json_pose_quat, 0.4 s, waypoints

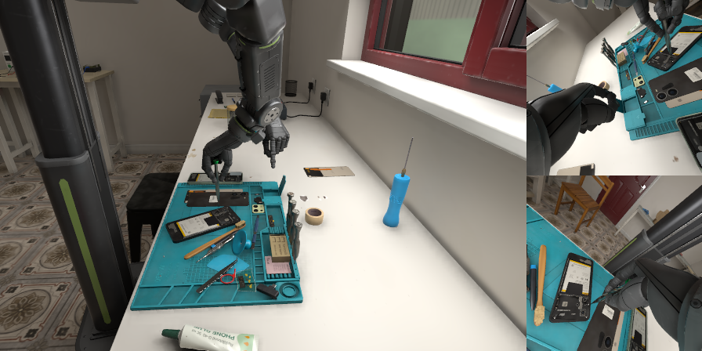R 258 -232 854, -3 2 -100, -97 23 4, 2, tips 12 32 104, 20 46 106, 5 47 106, -8 34 52, -18 34 47. L 421 -119 842, -6 0 -100, -13 99 1, 0, tips 28 -65 79, 24 -89 104, 5 -33 54, -8 -32 49, -18 -31 46. Base. Camera 190 -866 1180, 24 86 -45, 96 -26 2
{"right": {"position": [0.258, -0.232, 0.854], "rotation": [0.005, 0.619, -0.785, -0.019], "gripper": 0.002, "thumb": [0.012, 0.032, 0.104], "index": [0.020, 0.046, 0.106], "middle": [0.005, 0.047, 0.106], "ring": [-0.008, 0.034, 0.052], "little": [-0.018, 0.034, 0.047]}, "left": {"position": [0.421, -0.119, 0.842], "rotation": [0.028, 0.063, -0.998, -0.003], "gripper": 0.000, "thumb": [0.028, -0.065, 0.079], "index": [0.024, -0.089, 0.104], "middle": [0.005, -0.033, 0.054], "ring": [-0.008, -0.032, 0.049], "little": [-0.018, -0.031, 0.046]}, "base": [0.000, 0.000, 0.000]}

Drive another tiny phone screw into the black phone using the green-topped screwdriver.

{"right": {"position": [0.258, -0.227, 0.854], "rotation": [0.012, 0.838, -0.546, -0.015], "gripper": 0.000, "thumb": [0.012, 0.037, 0.103], "index": [0.020, 0.044, 0.105], "middle": [0.005, 0.044, 0.105]}, "left": {"index": [0.024, -0.092, 0.102]}}
